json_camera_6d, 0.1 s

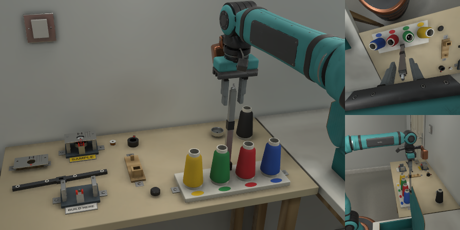R 166 -43 1123, -1 89 46, -97 11 -23, 36. Camera 734, 1 -88 -47
{"arm": {"position": [0.166, -0.043, 1.123], "rotation": [0.259, 0.451, -0.854, -0.966, 0.111, -0.235], "gripper": 0.036}}

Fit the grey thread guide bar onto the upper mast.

{"arm": {"position": [0.165, -0.050, 1.119], "rotation": [0.260, 0.451, -0.854, -0.966, 0.111, -0.235], "gripper": 0.036}}
